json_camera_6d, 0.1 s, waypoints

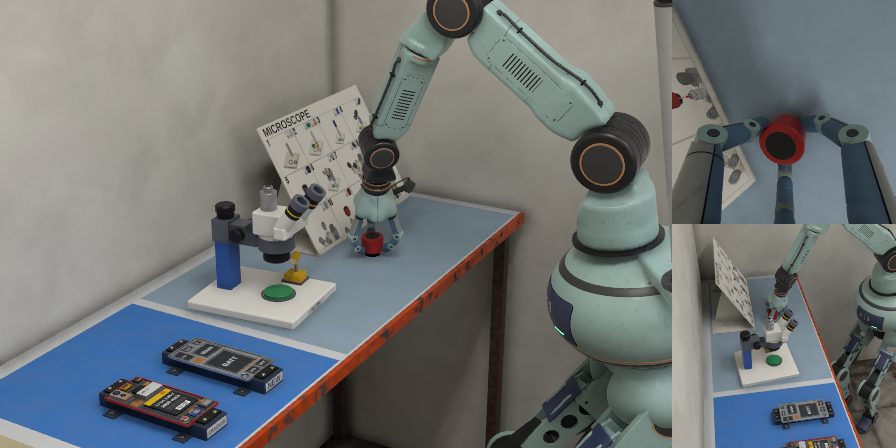R 79 39 2338, -2 76 65, 9 65 -76, 42, tips 0 -28 146, 25 14 145, -26 16 146. Base. Camera 1683, -1 -93 -37
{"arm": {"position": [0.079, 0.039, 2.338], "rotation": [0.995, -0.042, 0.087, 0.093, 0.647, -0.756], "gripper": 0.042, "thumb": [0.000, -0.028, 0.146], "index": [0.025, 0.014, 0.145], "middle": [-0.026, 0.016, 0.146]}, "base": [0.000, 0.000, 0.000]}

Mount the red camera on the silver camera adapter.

{"arm": {"position": [0.079, 0.037, 2.337], "rotation": [0.994, -0.043, 0.097, 0.102, 0.646, -0.757], "gripper": 0.027, "thumb": [0.000, -0.006, 0.136], "index": [-0.003, 0.000, 0.131], "middle": [0.002, -0.002, 0.130]}, "base": [0.000, 0.000, 0.000]}
